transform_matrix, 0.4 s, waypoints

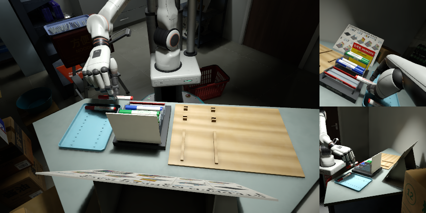R 520 -234 100, 35 19 -92, 93 -17 32, 1, tips 21 51 176, 22 83 178, 9 63 93, -14 59 82, -31 58 74. Base. Camera 1128 -48 593, -73 -2 -69, 4 100 -7
matrix: 0.094 0.933 0.349 0.520 0.967 -0.168 0.191 -0.234 0.237 0.319 -0.918 0.100; gripper: 0.001; thumb: 0.021 0.051 0.176; index: 0.022 0.083 0.178; middle: 0.009 0.063 0.093; ring: -0.014 0.059 0.082; little: -0.031 0.058 0.074
base: 0.000 0.000 0.000

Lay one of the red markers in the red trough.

matrix: 0.059 0.895 0.442 0.536 0.970 -0.156 0.186 -0.131 0.235 0.418 -0.877 0.097; gripper: 0.000; thumb: 0.022 0.056 0.175; index: 0.024 0.077 0.176; middle: 0.009 0.063 0.092; ring: -0.014 0.061 0.081; little: -0.030 0.057 0.075
